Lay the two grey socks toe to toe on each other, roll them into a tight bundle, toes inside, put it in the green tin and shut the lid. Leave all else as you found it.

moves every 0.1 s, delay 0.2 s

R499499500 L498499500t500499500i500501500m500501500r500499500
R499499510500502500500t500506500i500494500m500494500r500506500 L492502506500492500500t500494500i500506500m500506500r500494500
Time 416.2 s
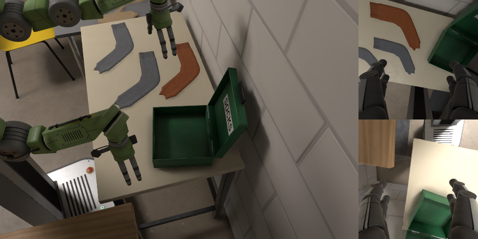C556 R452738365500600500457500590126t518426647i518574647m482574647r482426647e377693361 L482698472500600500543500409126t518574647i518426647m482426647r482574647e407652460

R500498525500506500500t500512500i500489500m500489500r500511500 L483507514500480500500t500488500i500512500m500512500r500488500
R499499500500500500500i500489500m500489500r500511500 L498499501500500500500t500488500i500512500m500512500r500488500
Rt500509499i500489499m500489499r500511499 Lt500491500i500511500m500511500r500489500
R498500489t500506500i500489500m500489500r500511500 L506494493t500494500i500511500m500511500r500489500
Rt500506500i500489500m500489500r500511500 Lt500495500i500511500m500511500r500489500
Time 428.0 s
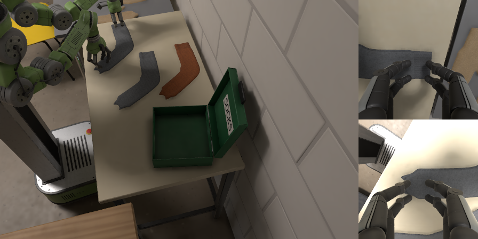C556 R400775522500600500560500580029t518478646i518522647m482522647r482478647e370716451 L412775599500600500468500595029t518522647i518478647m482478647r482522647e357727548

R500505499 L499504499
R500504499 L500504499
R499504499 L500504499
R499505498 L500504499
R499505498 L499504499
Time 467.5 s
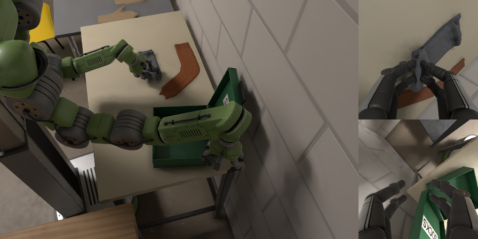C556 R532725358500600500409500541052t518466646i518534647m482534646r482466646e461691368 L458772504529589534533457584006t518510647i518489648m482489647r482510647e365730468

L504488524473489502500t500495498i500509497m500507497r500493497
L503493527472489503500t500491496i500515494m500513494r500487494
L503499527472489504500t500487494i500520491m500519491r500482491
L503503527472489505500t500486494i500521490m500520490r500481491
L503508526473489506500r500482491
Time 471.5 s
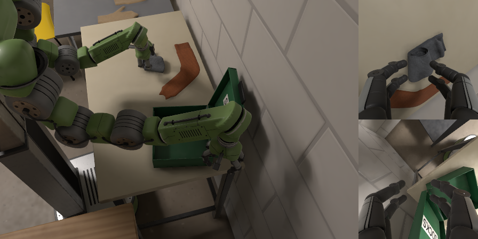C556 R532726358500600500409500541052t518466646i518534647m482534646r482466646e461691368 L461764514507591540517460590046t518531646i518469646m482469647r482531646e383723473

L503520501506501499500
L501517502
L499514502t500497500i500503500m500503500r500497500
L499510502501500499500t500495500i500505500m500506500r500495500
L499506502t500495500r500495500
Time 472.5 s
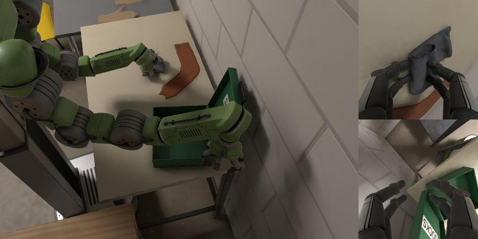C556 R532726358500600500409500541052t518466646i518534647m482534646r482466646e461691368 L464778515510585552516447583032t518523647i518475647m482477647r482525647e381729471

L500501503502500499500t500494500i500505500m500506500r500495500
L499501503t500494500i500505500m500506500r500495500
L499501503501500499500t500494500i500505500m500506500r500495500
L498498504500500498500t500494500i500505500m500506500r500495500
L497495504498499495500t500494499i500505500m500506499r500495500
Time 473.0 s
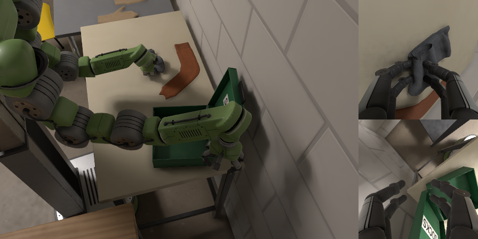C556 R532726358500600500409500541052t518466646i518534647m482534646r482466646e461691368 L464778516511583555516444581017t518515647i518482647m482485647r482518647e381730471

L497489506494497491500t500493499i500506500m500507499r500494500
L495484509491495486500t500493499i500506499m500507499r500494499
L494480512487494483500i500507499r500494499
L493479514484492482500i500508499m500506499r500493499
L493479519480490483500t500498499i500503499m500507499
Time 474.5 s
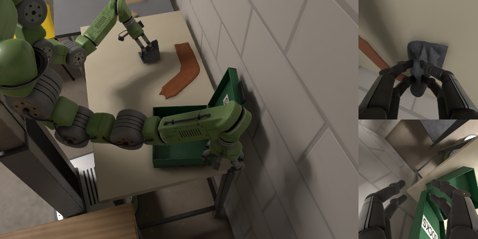C556 R532726358500600500409500541052t518466646i518534647m482534646r482466646e461691368 L457768540545588485463534587006t518507647i518485648m482491648r482511647e383728487

L496515513479493508500
L496513511482494508500t501489494i500520491r500483492
L497509507488496506500t501498497i500511495m500508495r500493496
L497504505493497504500t501514499i500493498m500489498r500510499
L497501502497499502500t500525500i500481499m500476499r500522500
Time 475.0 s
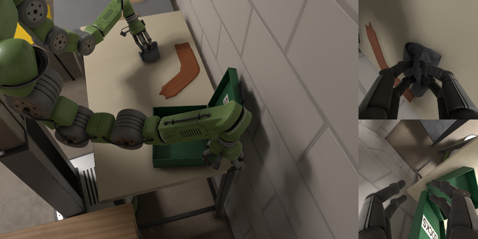C556 R532726358500600500409500541052t518466646i518534647m482534646r482466646e461691368 L456775546539583460449556565006t518507647i518486648m482491648r482511647e390727504

L498498502t500525500i500478500m500474500r500524501
L498497501500500500500m500478500r500518500
L498496501t500506500i500493500m500491500r500508500
L496496502m500498500
L495495504t500499500
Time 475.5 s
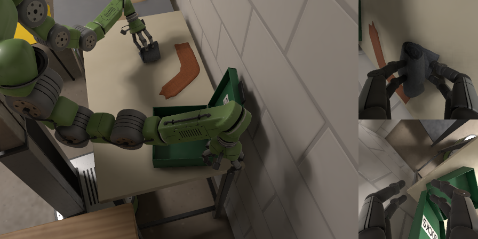C556 R532726358500600500409500541052t518466646i518534647m482534646r482466646e461691368 L455775547538582457446557562053t518535647i518466647m482465647r482534647e392725508

L493491507503500502500
L492486508506500505500m500501500
L494480503512502510500
L498477497518505514500t500499500i500501500m500501500r500499500
L503477485524509516500
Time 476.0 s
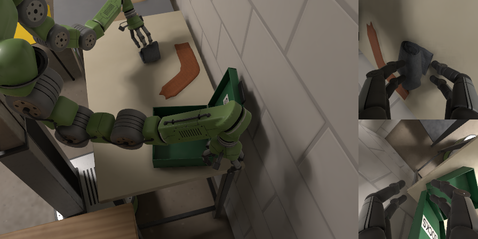C556 R532726358500600500409500541052t518466646i518534647m482534646r482466646e461691368 L452771551534586462444551565053t518535647i518466647m482465647r482535647e391724509

L508480476527513517500e514508470
L511484468528517516500e513509466
L512487465527519515500
L511489467525519514500
L508493471521516513500
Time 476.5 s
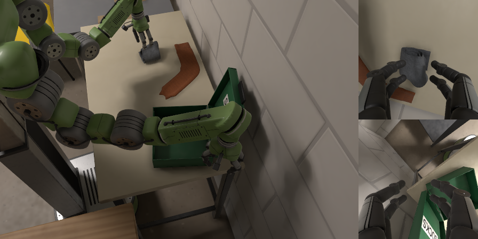C556 R532726358500600500409500541052t518466646i518534647m482534646r482466646e461691368 L455761542505600500452502588052t518534647i518466647m482466647r482534647e396726496

L506494480515512509500
L503496488509508505500
L501499495504504502500
hold
L499500500
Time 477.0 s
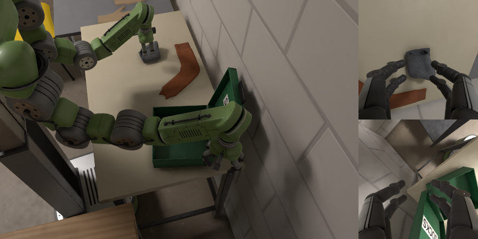C556 R532726358500600500409500541052t518466646i518534647m482534646r482466646e461691368 L458758531493595529475470592052t518534647i518466647m482466647r482534647e397726483

hold
Lt500503500i500497500m500498500r500502500
L499501502498498499500t500508500i500492500m500492500r500508500
L500503505497497499500t500514500i500486500m500487500r500514500
L500503507496497498500t500517500i500483500m500483500r500517500
L500503507495497498500t500518500i500481500m500481500r500519500
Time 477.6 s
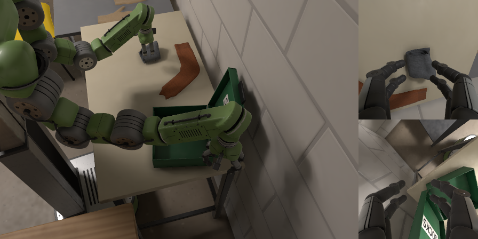C556 R532726358500600500409500541052t518466646i518534647m482534646r482466646e461691368 L458758531493595529475470592056t518537647i518464647m482464647r482536647e397726483

L500503506495497498500t500513500i500485500m500485500r500514500
L500503506495496498500
L500503505496496498500r500504499
L500503506496497498500
L499503506496497498500
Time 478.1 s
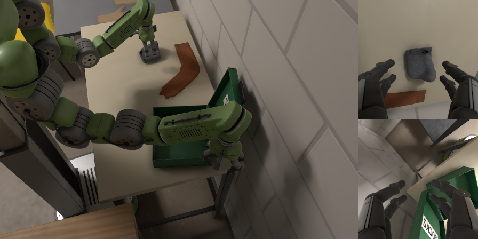C556 R532726358500600500409500541052t518466646i518534647m482534646r482466646e461691368 L459760534494598521468479592102t518559647i518441647m482441647r482558647e399726486

L500503506495497498500
L500503506495497498500
L500503505495497498500
L500502506496496498500
L499503506496496498500
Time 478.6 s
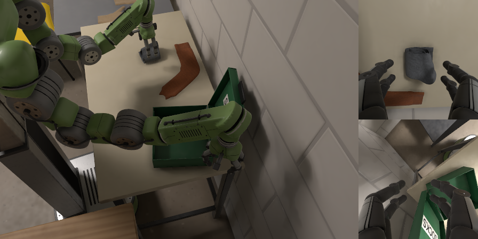C556 R532726358500600500409500541052t518466646i518534647m482534646r482466646e461691368 L459762537496599512463487592104t518559647i518440647m482440647r482560646e400725490

L500503506496497498500
L500503506495497498500
L500506505496497498500
L499508505497497498500
L499515503498498499500
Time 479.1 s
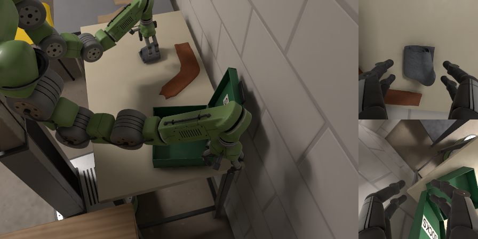C556 R532726358500600500409500541052t518466646i518534647m482534646r482466646e461691368 L460764540498600504457496590104t518559647i518440647m482440647r482560646e401724493

L499519502498499499500
L499524500
L499524500
L499522499
L499517500t500495500i500502500m500501500r500496501
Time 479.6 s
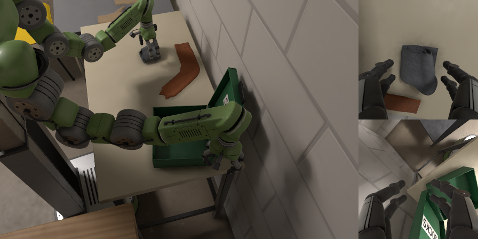C556 R532726358500600500409500541052t518466646i518534647m482534646r482466646e461691368 L460772541500600500454500589104t518559647i518440647m482440647r482560646e401727495

L499511500t500493500i500504500m500503500r500494501
L499506500r500494500
Lt500498500i500504500m500503500
Li500504500m500504500r500496500
Li500504500r500495500
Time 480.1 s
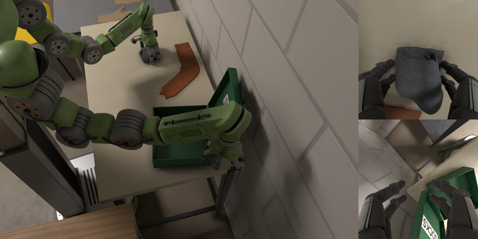C556 R532726358500600500409500541052t518466646i518534647m482534646r482466646e461691368 L460781541500600500454500589095t518554647i518443647m482442647r482555647e400729494

Lt500499500i500504500m500504500r500495500
Lt500498500i500504500m500504500r500495500
Lt500497500i500504500r500495500
Lt500497500i500504500m500504500r500495500
Lt500497500i500504500m500504500r500495500
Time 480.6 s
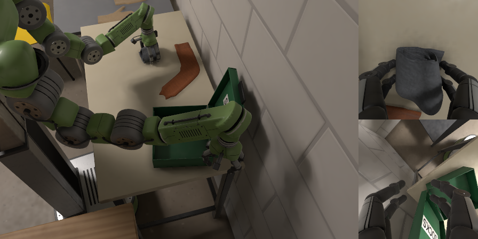C556 R532726358500600500409500541052t518466646i518534647m482534646r482466646e461691368 L460781541500600500454500589088t518552647i518449647m482447647r482549647e400729494

L499499500t500497500i500504500m500504500r500495500
Lt500497500i500504500m500504500r500495500
Lt500497500i500504500m500504500r500495500
Lt500496500i500505500m500504500r500495500
Li500505500m500504500r500495500
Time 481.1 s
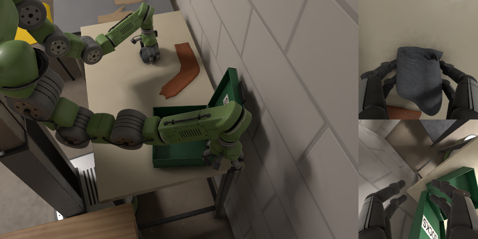C556 R532726358500600500409500541052t518466646i518534647m482534646r482466646e461691368 L460781541500600500454500589078t518548647i518454647m482452647r482542647e400729494

Lt500497500i500505500m500504500r500495500
Lt500496500i500505500m500505500r500495500
Lt500496500i500505500r500495500
L499499500t500495500i500505500m500505500r500495500
Lt500495500i500505500m500505500r500495500
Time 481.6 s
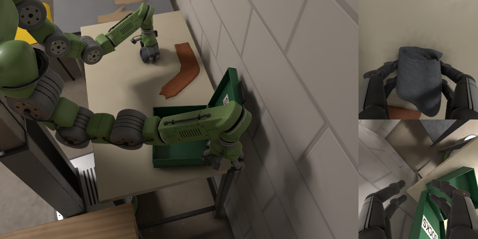C556 R532726358500600500409500541052t518466646i518534647m482534646r482466646e461691368 L460781541500600500454500589067t518543647i518460647m482458647r482536647e400729494

Lt500495500i500505500m500505500r500495500
Lt500495500i500505500m500505500r500495500
Lt500495500i500505500m500505500r500495500
Lt500495500i500506500m500505500r500495500
Lt500495500i500506500m500505500r500494500
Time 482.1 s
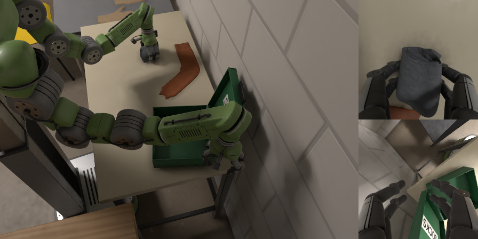C556 R532726358500600500409500541052t518466646i518534647m482534646r482466646e461691368 L460781541500600500454500589054t518536647i518466647m482464647r482530647e400729494

Lt500494500i500506500m500506500r500494500
Lt500494500i500506500m500506500r500494500
L499499500t500494500i500506500m500506500r500494500
Lt500494500i500506500m500506500r500494500
Lt500494500i500506500m500506500r500494500
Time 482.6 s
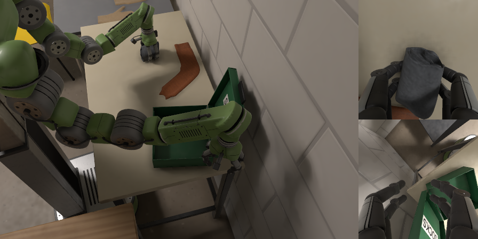C556 R532726358500600500409500541052t518466646i518534647m482534646r482466646e461691368 L460781541500600500454500589038t518528647i518474647m482471647r482523647e400729494

L499498500t500494500i500506500m500506500r500494500
L499496500t500494499i500507499m500506499r500494499
L499491500t500494499i500507499m500507499r500493499
L499486500t500494499i500507499m500507499r500493499
L499478500t500495500i500506500
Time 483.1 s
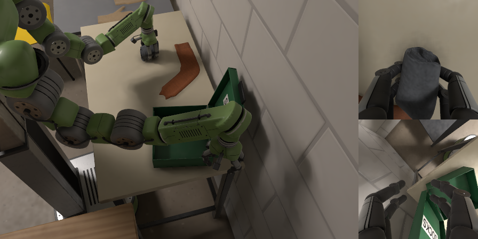C556 R532726358500600500409500541052t518466646i518534647m482534646r482466646e461691368 L460780541500600500454500589023t518520647i518481647m482478647r482516647e400729494

L499473500t500495500i500506500m500505500r500494500
L498480500t500494500i500507499m500506500r500493499
Lt500493499i500509498r500493499
L499499500t500498499i500504498m500507499r500491498
Lm500508499
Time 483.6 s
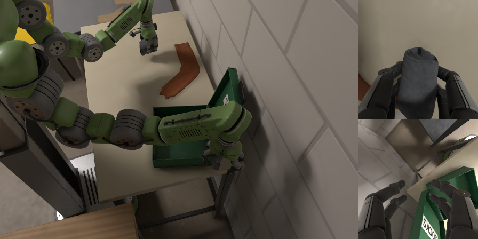C556 R532726358500600500409500541052t518466646i518534647m482534646r482466646e461691368 L460770541500600500454500589017t518516648i518483648m482482648r482512648e401726495

Lt500495498i500507497m500506498r500493497
Lt500489496i500513495m500511495r500488494
Lt500486495i500519493m500517493r500482491
Lt500486495i500520493m500518493r500481491
Li500519492
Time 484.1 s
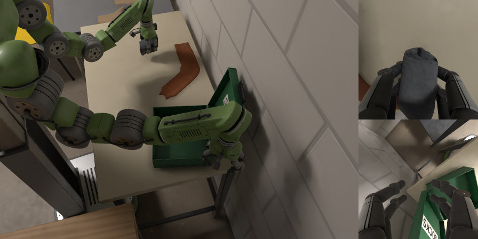C556 R532726358500600500409500541052t518466646i518534647m482534646r482466646e461691368 L460770541500600500454500589014t518515647i518484647m482484647r482510648e401726495

L499494500
L499476500
L499459500
L499451500
L499455499
L499467499
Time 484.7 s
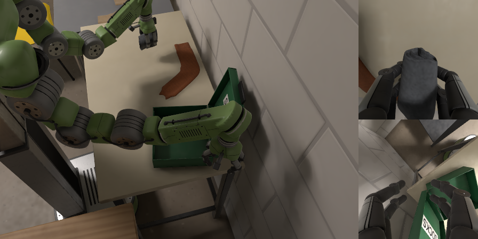C556 R532726358500600500409500541052t518466646i518534647m482534646r482466646e461691368 L460759541500600500454500589013t518514647i518485647m482485647r482510648e402723496

L499480500
L498491500
hold
hold
L499499500
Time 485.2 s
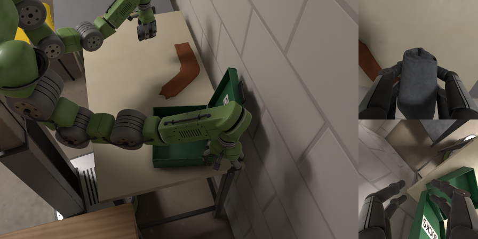C556 R532726358500600500409500541052t518466646i518534647m482534646r482466646e461691368 L460747541500600500454500589013t518514647i518485647m482485647r482510648e403713497

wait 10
L509499475500503500500
L519499450500506500500
L524499435500508500500
L524499435500508500500
L524499436500508500500
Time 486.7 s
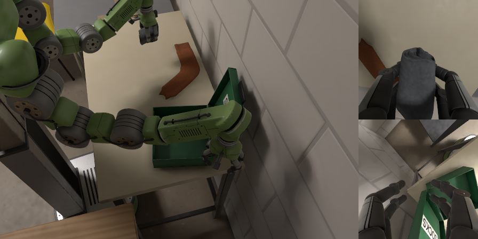C556 R532725358500600500409500541052t518466646i518534647m482534646r482466646e461691368 L464747532500600500458500591013t518514647i518485647m482485647r482510648e403712492

L523500438499508499500
L523500438499508499500
L523500438499508500500
L524499437499508500500
L523499437499508500500
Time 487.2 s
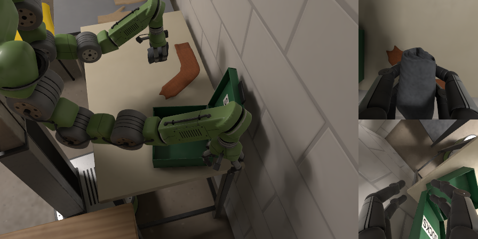C556 R532726358500600500409500541052t518466646i518534647m482534646r482466646e461691368 L476747499500600501471499596013t519514647i518485647m482485647r482510648e406713480

L523498436499508499500
L523499437499508499500
L524499438499508499500
L523499439499508499500
L521501441499507499500
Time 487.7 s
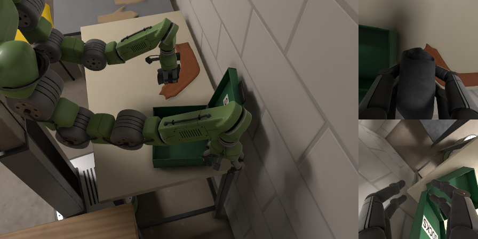C556 R532726358500600500409500541052t518466646i518534647m482534646r482466646e461691368 L488747466500600501484499599013t519514647i518485647m482485647r482510648e416712468

L518504446499506499500
L513508454499505499500
L508513462
L503519471499502499500
L501523478
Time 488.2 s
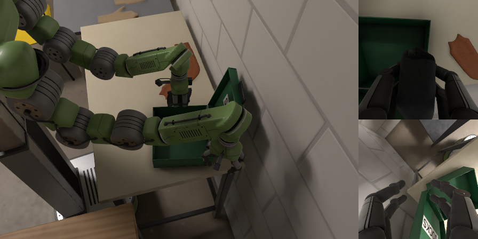C556 R532726358500600500409500541052t518466646i518534647m482534646r482466646e461691368 L499749437500600501495499600012t519514647i518485647m482485647r482510648e427710454

L500526485
L499528490
L499528493
L499527494
L499523493
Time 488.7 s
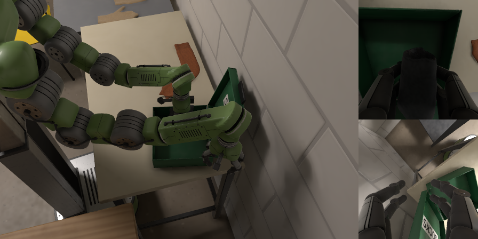C556 R532726358500600500409500541052t518466646i518534647m482534646r482466646e461691368 L500762425500600500497500600012t519514647i518485647m482485647r482510648e427713449

L498520492
L499516492
L499512493
L499508495
L498505497t500488495i500518493m500515494r500483492
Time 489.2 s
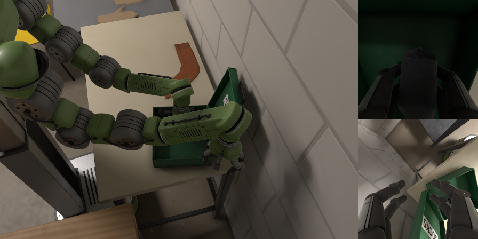C556 R532726358500600500409500541052t518466646i518534647m482534646r482466646e461691368 L500774421500600500497500600012t519514647i518485647m482485647r482510648e427714448

L499501498500500500500t500495497i500509496m500508496r500492495
Lt500509499i500494499m500493499r500509499
L499499501t499518499i500483499m500483500r500521499
Lt499518500i500481500m500481501r500523500
L498499501t500514500i500483500m500484500r500520499
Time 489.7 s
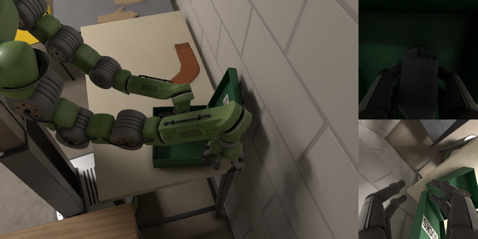C556 R532726358500600500409500541052t518466646i518534647m482534646r482466646e461690368 L500776419500600500496500600016t519516647i518484647m482484646r482512647e427713447

Lt500505500i500493500m500493500r500508500
Lt500501500i500499500m500499500
Li500502500m500502500r500498500
Lt500495499i500508499m500508499r500492499
Lt500490498i500514497m500514497r500486497
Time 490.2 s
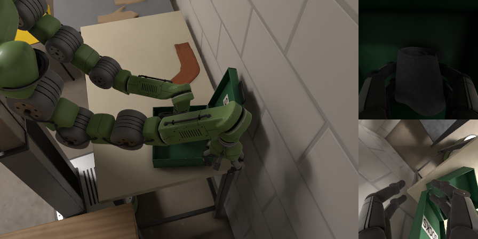C556 R532726358500600500409500541052t518466646i518534647m482534646r482466646e461690368 L500776419500600500497500600052t518534647i518466647m482466647r482534647e427714447

Lt500490498i500514497m500514497r500486497
Li500508499m500508499r500492499
Lt500497500
Lt500499501i500500501m500500501r500500501
Li500499501m500499501r500501501
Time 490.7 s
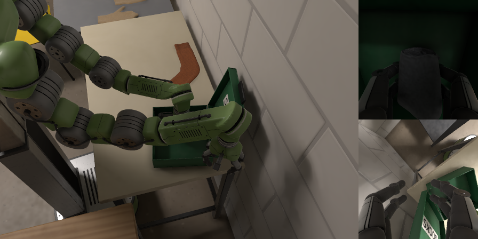C556 R532726358500600500409500541052t518466646i518534647m482534646r482466646e461690368 L500776419500600500497500600029t518524645i518479645m482479645r482521645e427714447

Li500499501
Lt500502501i500497501m500496501r500503501
L499498501t500514503i500484503m500484503r500516503
L499497501t500529502i500469502m500469502r500531502
Lt500532500i500466500m500466500r500534500
L498497500t500523498
L498496500
L498495500i500495499
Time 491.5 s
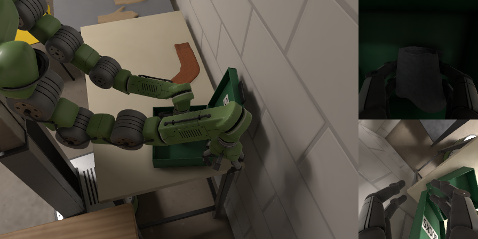C556 R532726358500600500409500541052t518466646i518534647m482534646r482466646e461690368 L500776420500600500497500600080t518549648i518453649m482453648r482547649e427713447

L498495501
L499492501
L499488501
L499481501
L498473500
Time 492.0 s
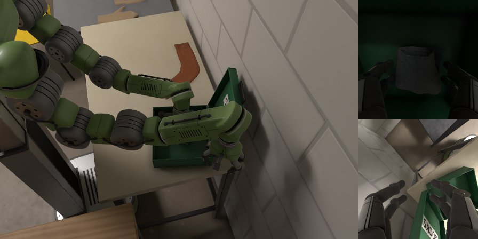C556 R532726358500600500409500541052t518466646i518534647m482534646r482466646e461690368 L500774419500600500497500600103t518560647i518440647m482441647r482559647e427713447

L498467501
L498464500
L499467501
L499475500
L499485501
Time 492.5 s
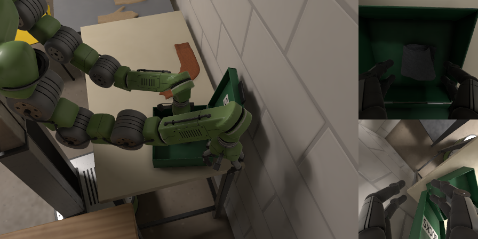C556 R532726358500600500409500541052t518466646i518534647m482534646r482466646e461690368 L500760420500600500497500600104t518560646i518440647m482440647r482560647e428711446

hold
L498498501
hold
hold
hold
hold
